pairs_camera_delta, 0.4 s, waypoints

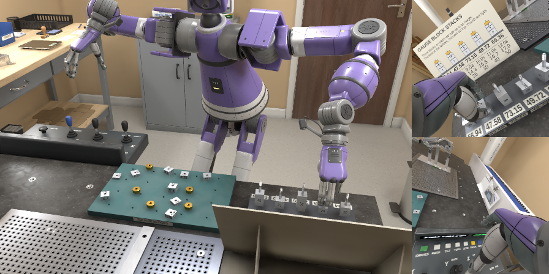R -403 -228 1294, 1 88 48, -73 34 -59, 96, tips 15 -12 123, 21 106 124, 4 106 125, -13 107 122. L 309 158 991, 2 88 48, 19 -47 86, 19, tips 14 -31 125, 23 -65 125, 6 -65 125, -11 -43 56. Camera 695, -1 -87 -48

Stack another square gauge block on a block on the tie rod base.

R: position x=+0 y=+0 z=+0 | L: position x=+0 y=+9 z=+5 grip=-15 thumb thumb_x=+1 thumb_y=-13 thumb_z=-4 index index_x=-1 index_y=+6 index_z=-2 middle middle_x=+0 middle_y=+7 middle_z=-3 ring ring_x=+0 ring_y=+0 ring_z=+0
